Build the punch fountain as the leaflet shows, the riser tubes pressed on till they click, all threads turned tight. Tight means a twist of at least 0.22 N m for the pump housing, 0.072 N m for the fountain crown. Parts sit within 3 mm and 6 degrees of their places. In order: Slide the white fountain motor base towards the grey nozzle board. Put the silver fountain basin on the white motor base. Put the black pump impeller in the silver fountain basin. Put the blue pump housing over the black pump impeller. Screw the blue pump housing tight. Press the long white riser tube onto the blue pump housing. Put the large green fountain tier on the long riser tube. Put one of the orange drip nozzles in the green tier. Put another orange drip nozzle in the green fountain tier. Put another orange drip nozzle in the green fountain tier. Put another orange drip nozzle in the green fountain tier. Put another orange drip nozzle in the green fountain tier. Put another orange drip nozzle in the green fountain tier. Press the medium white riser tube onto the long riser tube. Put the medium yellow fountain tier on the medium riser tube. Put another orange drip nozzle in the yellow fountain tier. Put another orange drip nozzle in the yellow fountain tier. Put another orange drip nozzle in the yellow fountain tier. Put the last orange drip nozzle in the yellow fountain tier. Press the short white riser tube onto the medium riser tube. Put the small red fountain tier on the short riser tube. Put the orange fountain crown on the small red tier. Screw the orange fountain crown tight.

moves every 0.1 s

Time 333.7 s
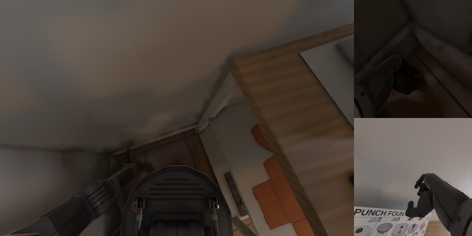C574 R603468302500587550500450587026t516519606i516576607m506544574r490541566l479539560e623513256 L426747243518598513597481514014t515474624i515433625m506457574r490460566l479461560e438621220 E500546

L499500499501500498500
L500500500501499498500
L500500500501499498500
L499500500501500498500
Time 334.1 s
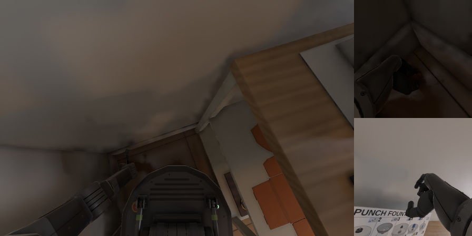C574 R603468302500587550500450587026t516519606i516576607m506544574r490541566l479539560e623513256 L426747243520597515596478514014t515474624i515433625m506457574r490460566l479461560e437620219 E500546

hold
L500500500501500498500
L500499500500500499500i499498501
hold
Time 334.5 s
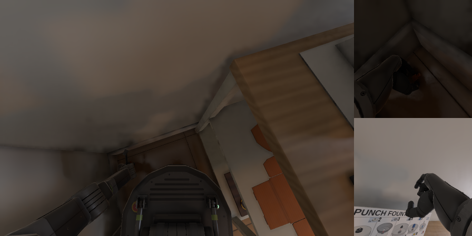C574 R603468302500587550500450587026t516519606i516576607m506544574r490541566l479539560e623513257 L426747243522596515596476514014t515474624i515434625m506457574r490460566l479461560e435620218 E500546

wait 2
Li500497501
hold
Li499497501
L501500499501499500500i499496501
L501500499501499501500t500496500i500504500
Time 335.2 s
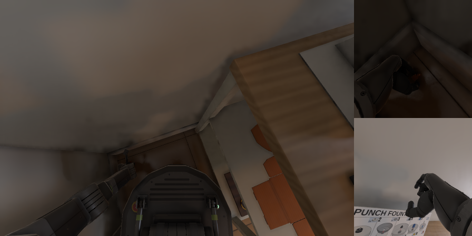C574 R603468302500587550500450587026t516519606i516576607m506544574r490541566l479539560e623513257 L426747243521596516596476514014t515474624i515434626m506457574r490460566l479461560e435620218 E500546

L501501499500499502500i501506500
L501501499
Lt499497501i500506500
Li500507500
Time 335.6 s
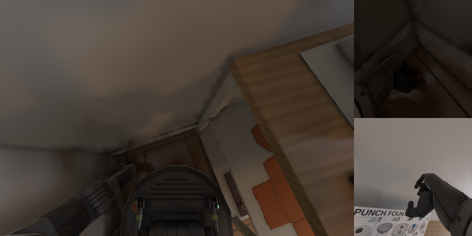C574 R603468302500587550500450587026t516519606i516576607m506544574r490541566l479539560e623513256 L426747242519597516596478515007t515470624i516440626m506457574r490460566l479461560e438621219 E500546

L501500500t500497500i500506499
Lt500498499i500504499
Lt501493498i501506498m500500499r500500499l500500499
L501500500t501489497i501509497m500500497r500500497l500500497
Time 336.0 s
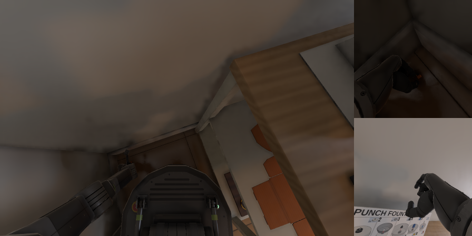C574 R603468302500587550500450587026t516519606i516576607m506544574r490541566l479539560e623513256 L426747242519597516596478515005t515469624i516442626m506457574r490460566l479461559e438621220 E500546

Ll501500497
Li502509497m500500497r500500497
Lm500500497r500500497l501499498
Lm500500497l500500498
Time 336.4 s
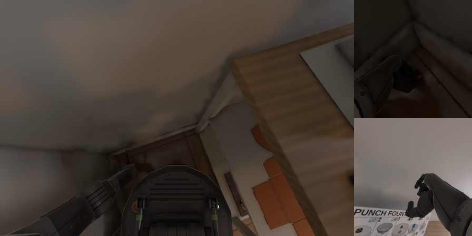C574 R603468302500587550500450587026t516519606i516576607m506544574r490541566l479539560e623513256 L426747242519597516596478515004t515469624i516443626m506456569r490460562l479460556e438621220 E500546

Li501509497m500500497r500500497l500500498
L500499500m500500497r500500497l500500498
L500498500
L500497500m500500497r500499497l500499498
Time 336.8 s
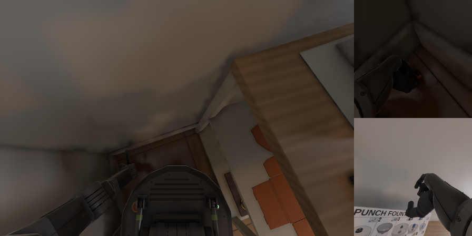C574 R603468302500587550500450587026t516519606i516576607m506544574r490541566l479539560e623513256 L426747242520597516596478515004t515469624i516443626m507456566r490460559l479460553e437621219 E500546

L500496500
L499495500
L499496499m500499498r499499499l500499499
L500496500
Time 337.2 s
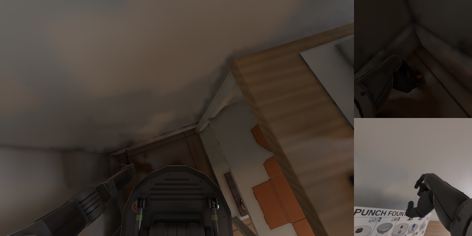C574 R603468302500587550500450587026t516519606i516576607m506544574r490541566l479539560e623513256 L426746242520597516596478515005t515469624i516443626m507456564r490459557l478459552e434620216 E500546

hold
L500498500r500498499
Le502500496
hold
